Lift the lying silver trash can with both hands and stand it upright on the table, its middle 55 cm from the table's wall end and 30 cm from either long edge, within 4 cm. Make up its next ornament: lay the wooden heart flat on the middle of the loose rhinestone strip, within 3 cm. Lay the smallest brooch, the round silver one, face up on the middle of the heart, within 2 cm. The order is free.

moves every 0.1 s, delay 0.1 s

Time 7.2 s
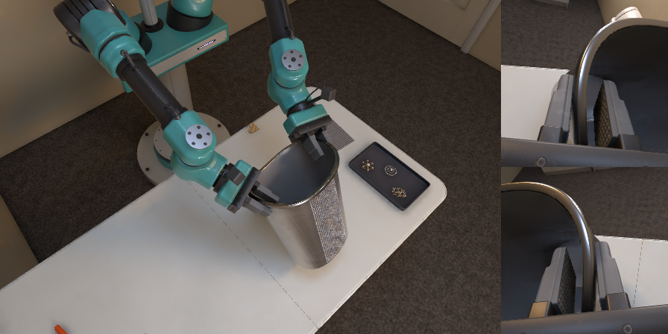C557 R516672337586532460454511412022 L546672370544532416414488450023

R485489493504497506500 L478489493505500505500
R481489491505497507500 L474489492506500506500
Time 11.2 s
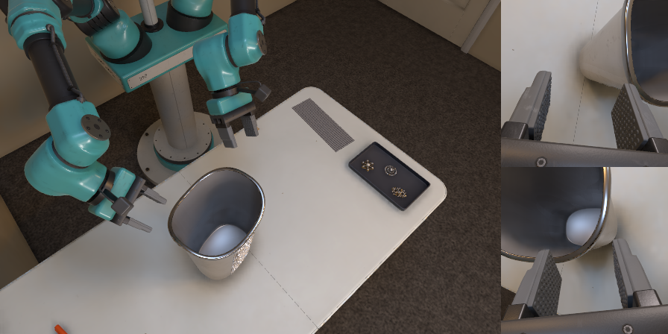C557 R454665333567573489461522411050 L500675384529579445428480433058

R483500522 L506534544509502502500
R490501512 L505534544509502502500
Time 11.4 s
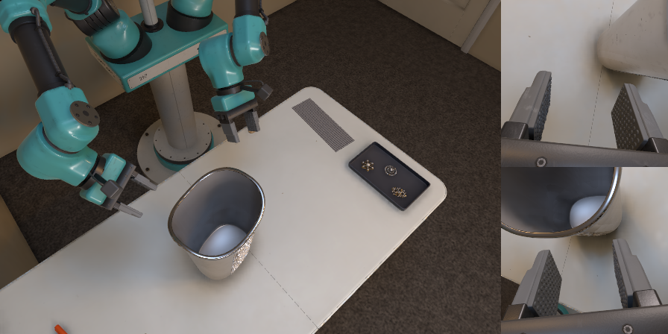C557 R449665339567573489461523411050 L501682394527582450427483433058

R496500505 L506534544509502502506
L506534543509502502500
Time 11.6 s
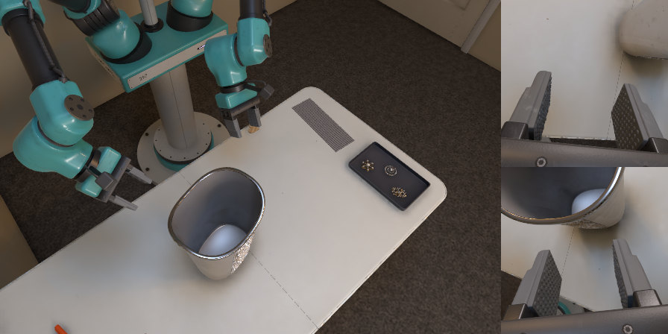C557 R448665341567573489461522411050 L502688401525585453427485434058

L506533543509502502500
L506533542509502501500
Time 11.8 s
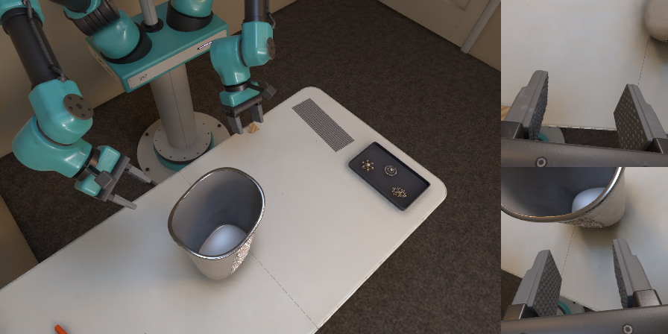C557 R447665341567573489461523411050 L503695411523588459426489434064

L506534543509502501500
L505534540508502502500
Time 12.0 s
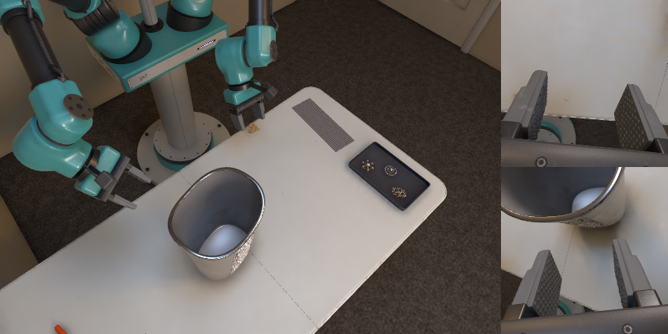C557 R448665341567573489461523411050 L505703420522591464425492435064

L505534537507502502500
L504535533506502501500
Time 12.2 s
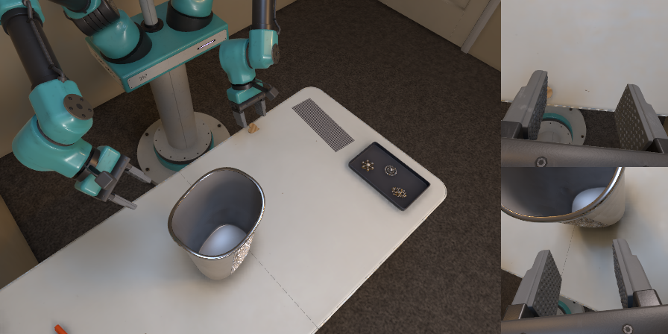C557 R448665341567573489461523411050 L506710429520593469424495435064

L504534530505501501500
L503529524505501501500
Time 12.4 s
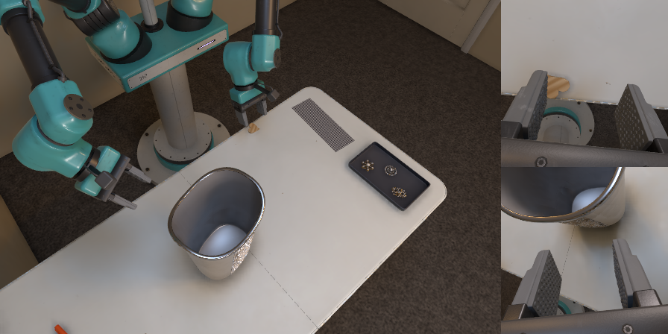C557 R448665341567573489461523411050 L507718437519594473423497437064

L503522518
L501513510502500500500
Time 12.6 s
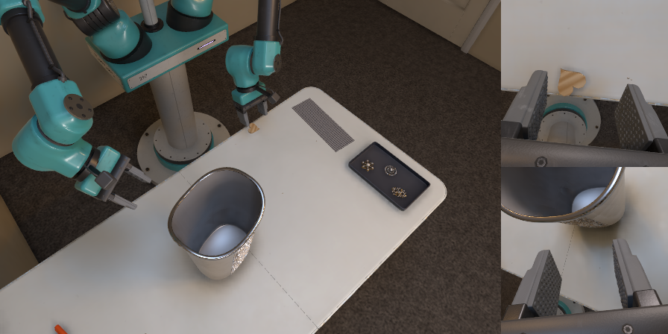C557 R448665341567573489461523411050 L507725443518595476422499437064

hold
L500501501
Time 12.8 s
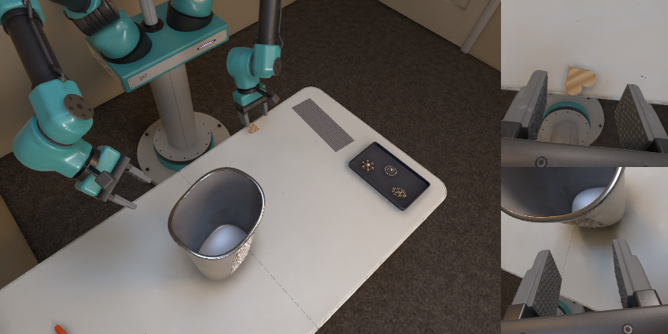C557 R448666341567573489461523411050 L508728445518596477422500437064

hold
L500500500500500500488
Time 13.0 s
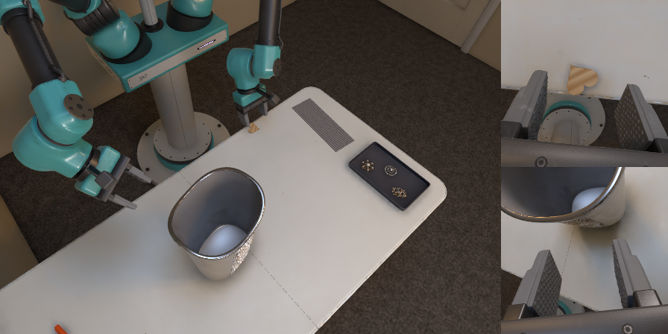C557 R448666341567573489461523411050 L508728445518596478422500437064

L501507498
L502517496
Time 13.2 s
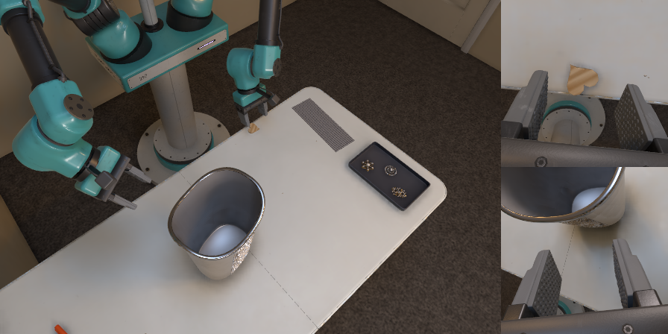C557 R448665341567573489461523411050 L508728445518596478422500437059

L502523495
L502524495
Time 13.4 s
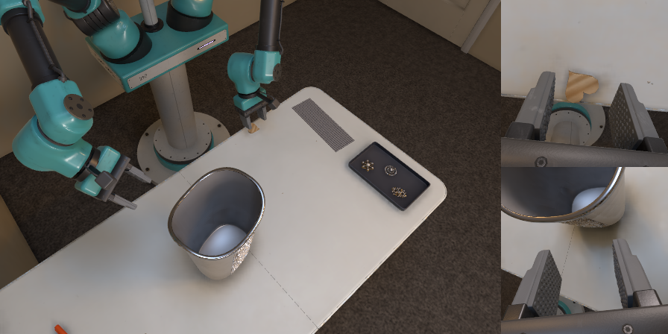C557 R448666341567573489461523411050 L508733444518596478422500437052

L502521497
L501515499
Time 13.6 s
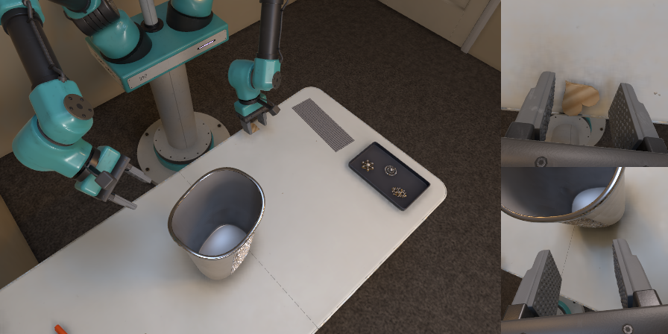C557 R448666341567573489461523411050 L509739443518596478422500437052

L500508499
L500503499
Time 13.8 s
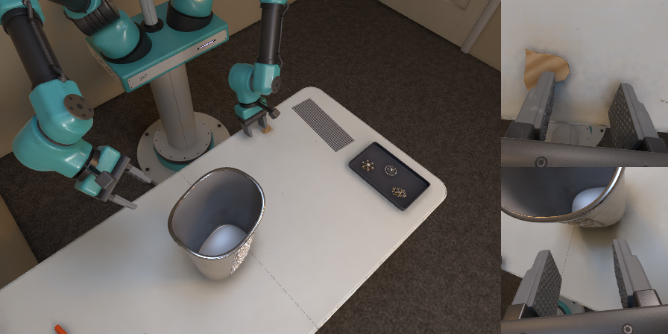C557 R448666341567573489461523411050 L509741443518596478422500437052

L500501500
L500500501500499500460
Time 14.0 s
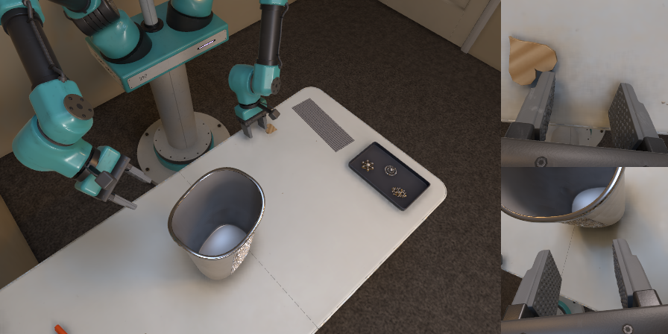C557 R448666341567573489461523411050 L509741443518596478422500437052

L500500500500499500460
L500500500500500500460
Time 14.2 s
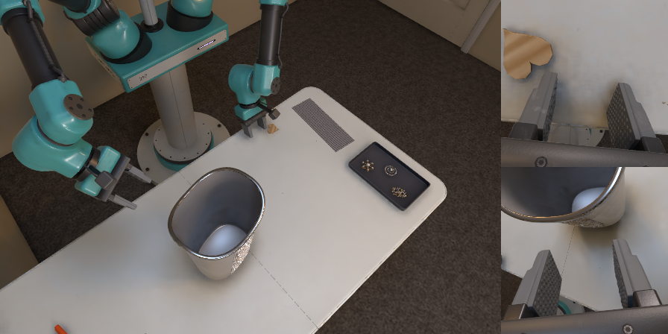C557 R448666341567573489461523411050 L509741443518596478423500436040

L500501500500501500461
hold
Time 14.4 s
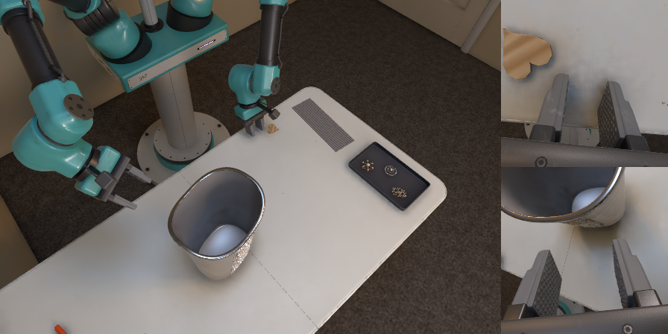C557 R448666341567573489461523411050 L509741443518596478422500437022

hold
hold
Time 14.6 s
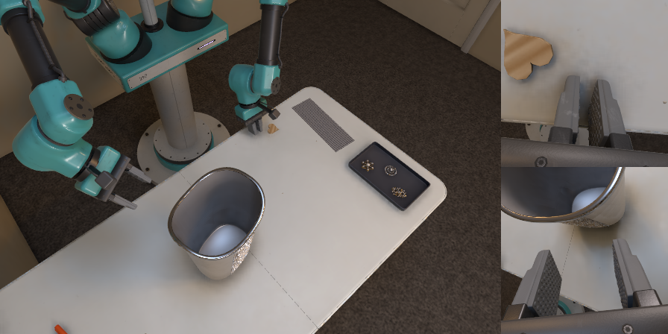C557 R448666341567573489461523411050 L509741443518596478422500437008

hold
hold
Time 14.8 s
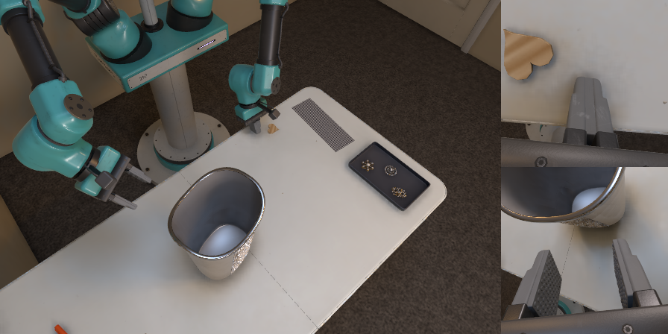C557 R448666341567573489461523411050 L509741443518596478422500437000

hold
L499494499500499500540
L500487500500499500540
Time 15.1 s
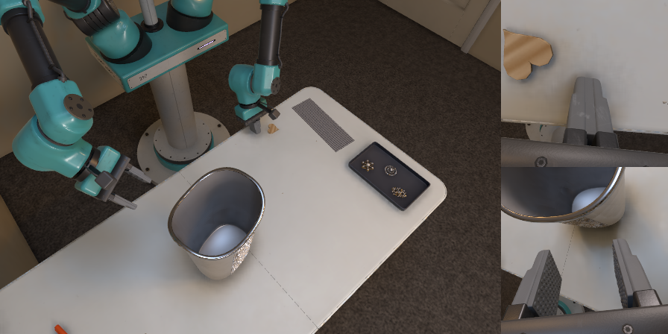C557 R448666341567573489461523411050 L509741443518596478422500437000

L503483500499500500540
L507483501499500500540
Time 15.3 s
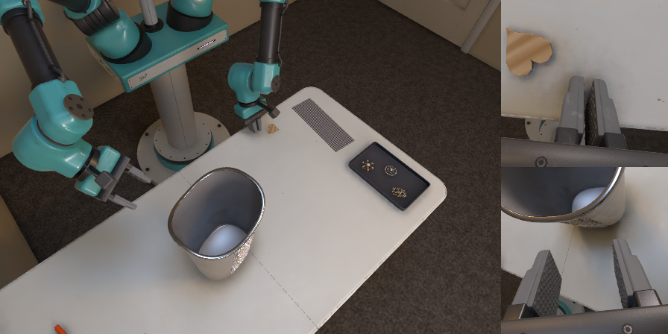C557 R447666341567573489461523411050 L509739443518596478423500436011

L514485502500500500540
L521487503500500500535
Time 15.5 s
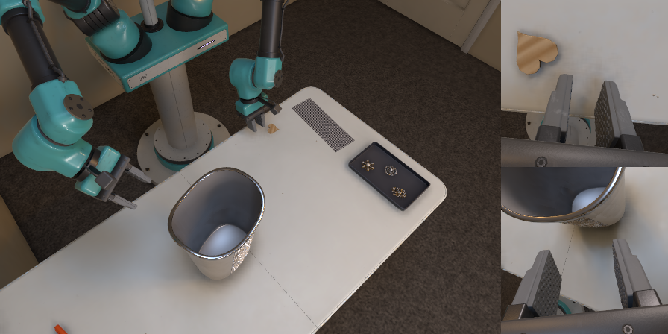C557 R448666341567573489461523411050 L511734443518596477423500436034

L524489503500499500500
L523491503
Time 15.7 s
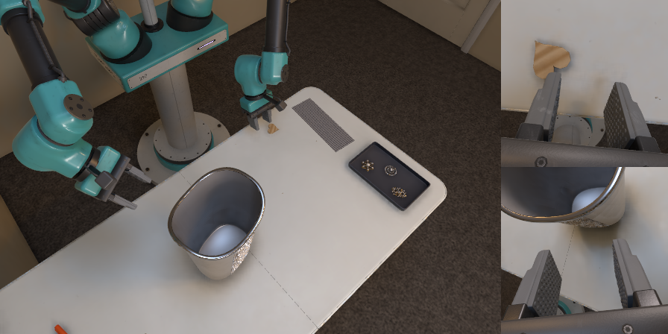C557 R448666341567573489461523411050 L515732444518596477423500436047

L519493502500499499500
L512495501
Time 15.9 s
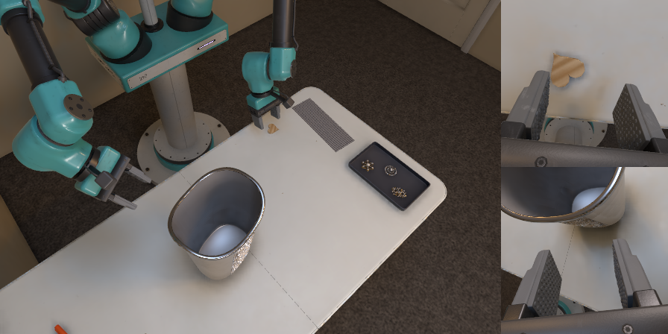C557 R448666341567573489461523411050 L520730444519596478423500436064

L506498501
hold
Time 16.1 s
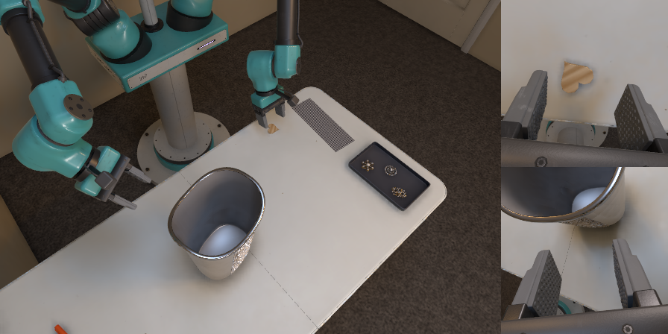C557 R448666341567573489461523411050 L522729445519596478424500435064

L500500500
hold
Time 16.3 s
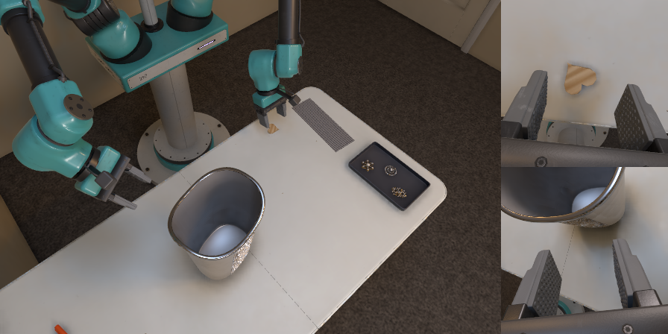C557 R448666341567573489461523411050 L523729445519596478424500435064

L501501499499500500487
L503510497
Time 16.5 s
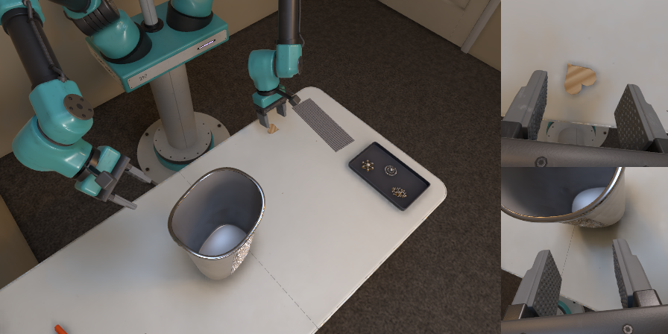C557 R448666341567573489461523411050 L523729445519595478424500435063

L504520496
L504523496
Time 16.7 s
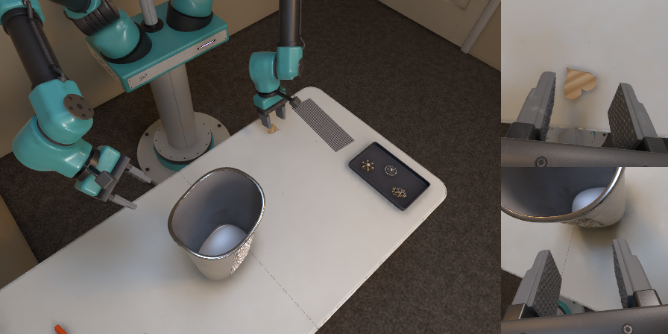C557 R448666341567573489461523411050 L524733444519595477424500435051

L504520496
L502517497
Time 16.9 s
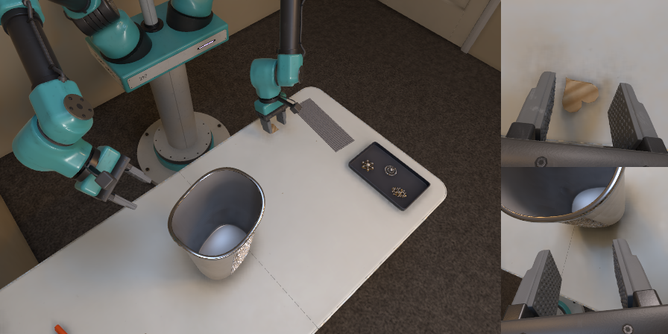C557 R448666341567573489461523411050 L525738443519595477424500435051

L501513499
L500507500
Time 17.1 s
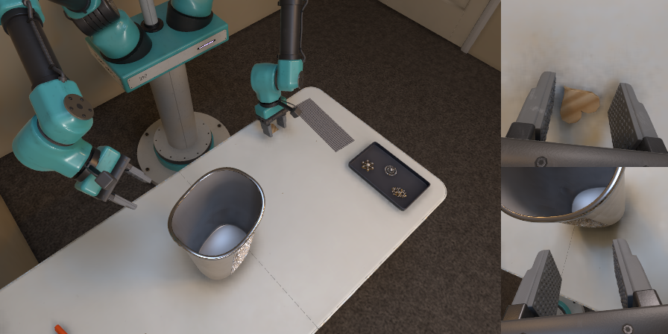C557 R448666341567573489461523411050 L525740443519595477424500435051

hold
hold
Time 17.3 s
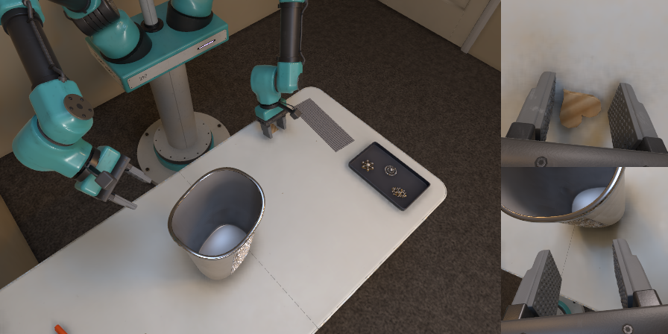C557 R448666341567573489461523411050 L525741443519595477424500435051

L500500500500500500460
L500500500500500500460
L500500500500500500460
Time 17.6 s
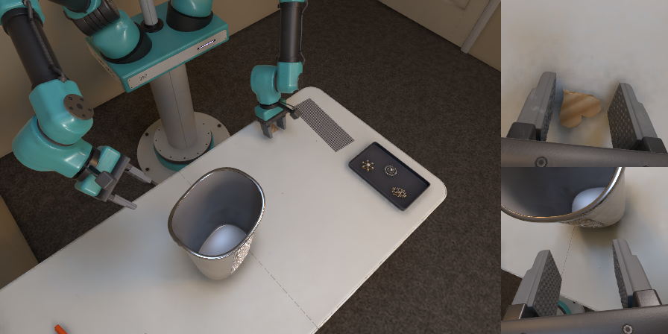C557 R448666341567573489461523411050 L525741443519595477424500435046

L500500500500500500460
hold
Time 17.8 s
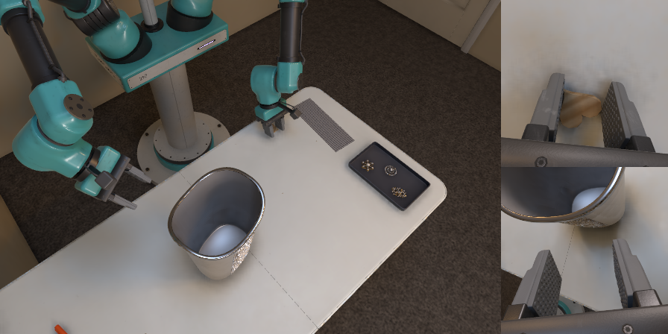C557 R448666341567573489461523411050 L525741443519595477424500435036

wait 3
L502490501
L505479501
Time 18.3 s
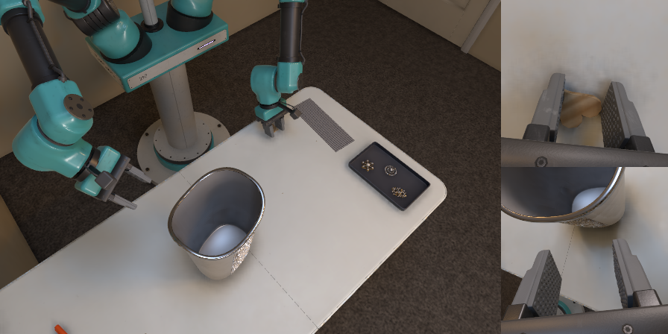C557 R448666341567573489461523411050 L525741443519595477424500435036

L514470502
L524469503
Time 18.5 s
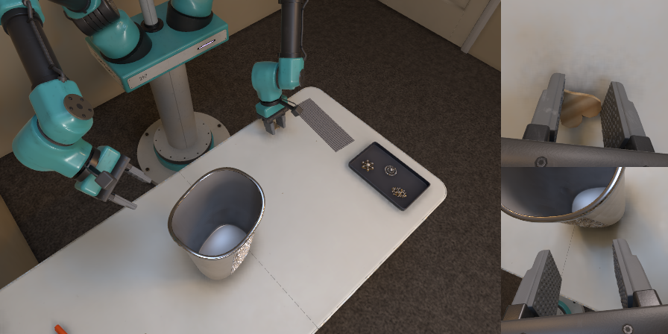C557 R448665341567573489461523411050 L526737443519595477424500435036

L537478505
L547492507
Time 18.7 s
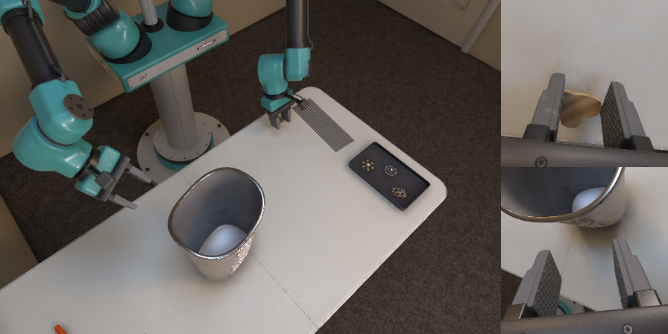C557 R448665341567573489461523411050 L531730444519595477424500435036

L552500508
L552501508
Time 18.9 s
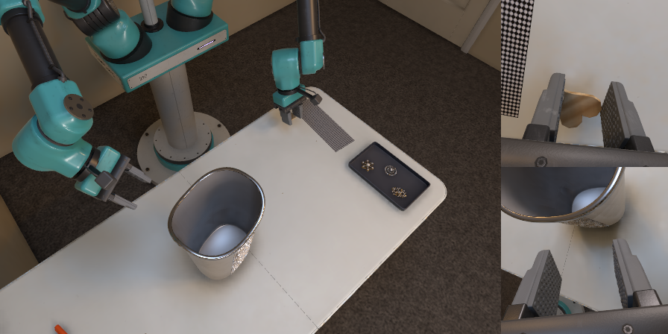C557 R448666341567573489461523411050 L542728445519595477424500435036

L549504507
L543506506
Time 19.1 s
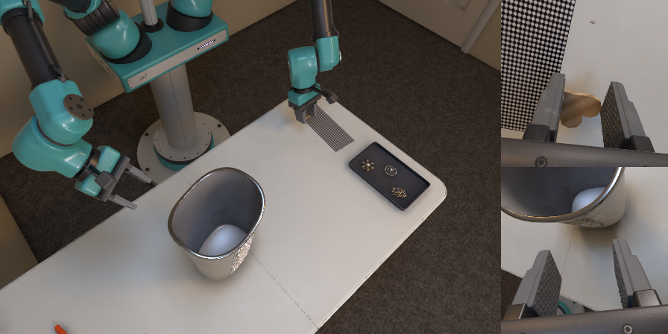C557 R448666341567573489461523411050 L553728447519595477424500435036

L533507505
L522506504
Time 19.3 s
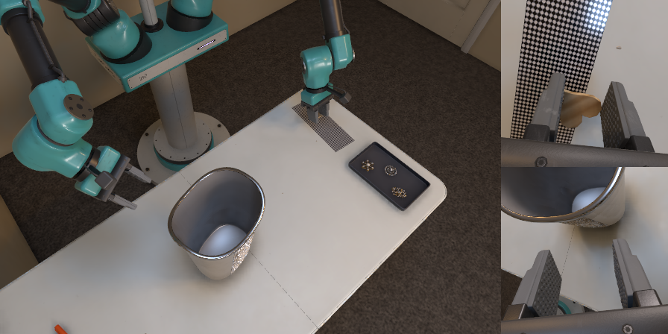C557 R448666341567573489461523411050 L565729449519595477424499435036

L511503502
hold
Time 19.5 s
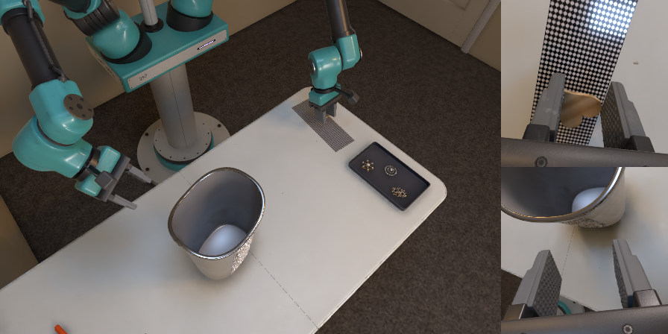C557 R448666341567573489461523411050 L569731449519595477424500435036

L500500500
hold
